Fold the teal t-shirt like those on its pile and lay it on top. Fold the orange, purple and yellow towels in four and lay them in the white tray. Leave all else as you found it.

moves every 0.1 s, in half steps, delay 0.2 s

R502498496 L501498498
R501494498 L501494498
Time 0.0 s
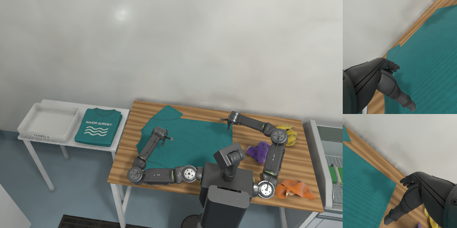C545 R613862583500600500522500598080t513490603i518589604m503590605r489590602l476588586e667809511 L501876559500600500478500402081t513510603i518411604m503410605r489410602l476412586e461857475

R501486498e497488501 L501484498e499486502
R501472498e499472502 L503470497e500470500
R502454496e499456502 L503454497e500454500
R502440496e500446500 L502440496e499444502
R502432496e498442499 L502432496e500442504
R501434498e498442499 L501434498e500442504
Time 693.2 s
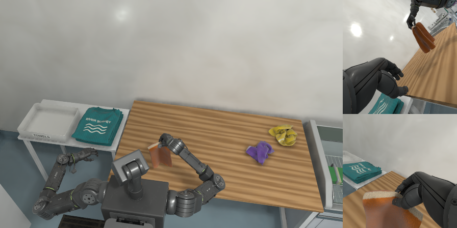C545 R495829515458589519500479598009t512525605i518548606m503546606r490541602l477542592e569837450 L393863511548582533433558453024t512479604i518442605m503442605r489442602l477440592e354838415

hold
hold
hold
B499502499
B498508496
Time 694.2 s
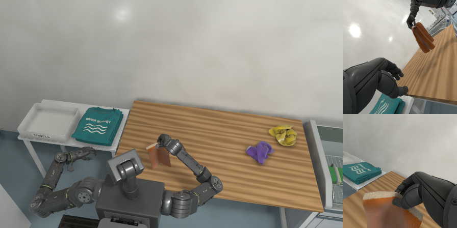C545 R491828513458589520503479598009t512525605i518548606m503547606r490541602l477542592e564835446 L389863512548582531432558455024t512479604i518442605m503442605r489442602l477440592e349836416

B487549474
B485554471
B484557469
B484560468
B484562467
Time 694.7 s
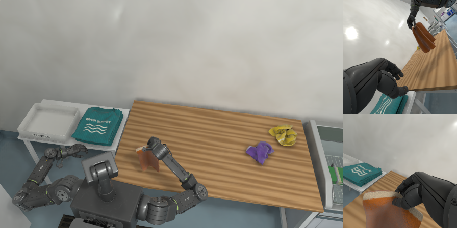C545 R476828507461589524513479597009t512525605i518548606m503547606r490541602l477542592e543835434 L374863517551582526428558462024t512479604i518442605m503442605r489442602l477440592e326836425

B483564466
B483564465
B483563465
B483562467
B484559468
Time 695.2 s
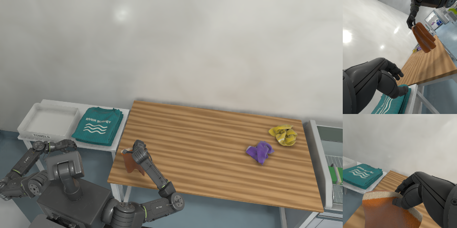C545 R457828503464589528524479595009t512525605i518548606m503547606r490541602l477542592e513835421 L357863524554582520424558471024t512479604i518442605m503442605r489442602l477440592e296836440

B485556470
B486552472
R503502497 B487547475
B489541478
B490535481
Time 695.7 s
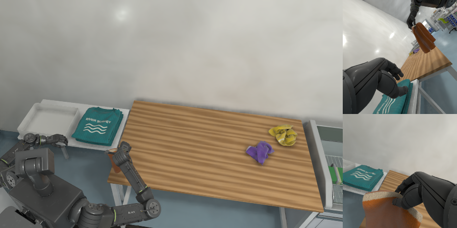C545 R436828500468589533536479591009t512525605i518548606m503547606r490541602l477542592e483835412 L339863534556582513421558481024t512479604i518442605m503442605r489442602l477440592e271836457

B492528484
B494521488
B496514493
B498506497
B502504499
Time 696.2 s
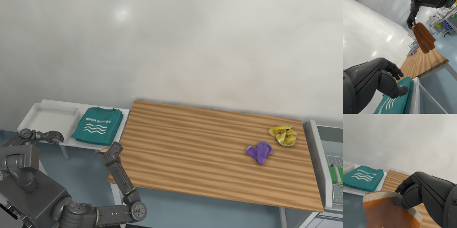C545 R426828500470589535541479589009t512525605i518548606m503547606r490541602l477542592e466835409 L332863540557582510420558486024t512479604i518442605m503442605r489442602l477440592e257836468

B506507500
B506508500
hold
hold
B501501500
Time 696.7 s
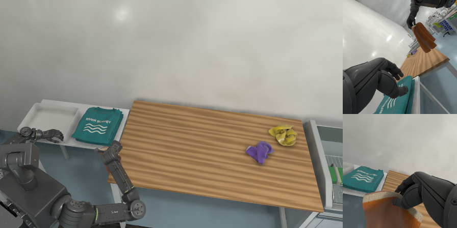C545 R425829503470589535542480589009t512525605i518548606m503547606r490541602l477542592e464835412 L331863543557582509419558486024t512479604i518442605m503442605r489442602l477440592e255836472

B501502500
B502503500
B503503500
B503504500
B503505500
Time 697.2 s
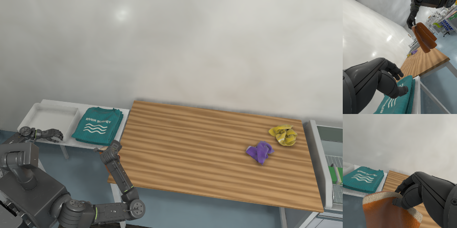C545 R425828503470589535542479589009t512525605i518548606m503547606r490541602l477542592e463835413 L330862543557582510420558486024t512479604i518442605m503442605r489442602l477440592e254836472

B504506500
B505506500
B505506500
B505507500
B506508500
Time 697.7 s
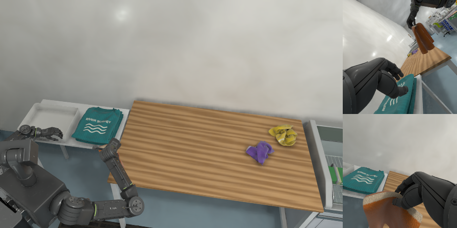C545 R423828507470589535542479589009t512525605i518548606m503547606r490541602l477542592e462835416 L329863547557582510420558486024t512479604i518442605m503442605r489442602l477440592e253836476

B506508500
B506508500
B506508500
B506508500
B506508501
